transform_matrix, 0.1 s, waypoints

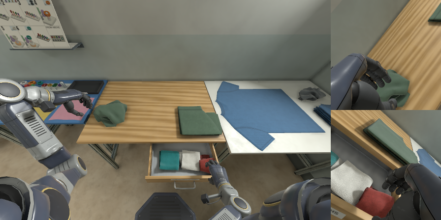R 279 -238 151, 26 0 -96, 96 0 26, 53, tips 15 11 124, 21 78 125, 4 82 125, -12 83 122, -26 82 111. L 460 366 464, 8 -4 -100, -90 42 -9, 30, tips 14 -25 124, 21 -69 125, 4 -69 125, -13 -70 122, -28 -72 109. Base. Head 0 49. Camera 111 2 866, 66 0 -75, 0 -100 0
right matrix: -0.006 0.965 0.263 0.279 1.000 0.005 0.004 -0.238 0.002 0.263 -0.965 0.151; gripper: 0.053; thumb: 0.015 0.011 0.124; index: 0.021 0.078 0.125; middle: 0.004 0.082 0.125; ring: -0.012 0.083 0.122; little: -0.026 0.082 0.111
left matrix: -0.423 -0.903 0.082 0.460 -0.906 0.421 -0.040 0.366 0.002 -0.091 -0.996 0.464; gripper: 0.030; thumb: 0.014 -0.025 0.124; index: 0.021 -0.069 0.125; middle: 0.004 -0.069 0.125; ring: -0.013 -0.070 0.122; little: -0.028 -0.072 0.109
base: 0.000 0.000 0.000
head: 0.002 0.852

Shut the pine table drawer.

right matrix: -0.005 0.941 0.337 0.249 1.000 0.004 0.001 -0.234 0.000 0.337 -0.941 0.143; gripper: 0.045; thumb: 0.015 0.016 0.124; index: 0.021 0.075 0.125; middle: 0.004 0.077 0.125; ring: -0.012 0.078 0.122; little: -0.027 0.090 0.109
left matrix: -0.420 -0.904 0.081 0.460 -0.907 0.419 -0.031 0.366 -0.006 -0.086 -0.996 0.463; gripper: 0.029; thumb: 0.015 -0.024 0.124
head: -0.013 0.852
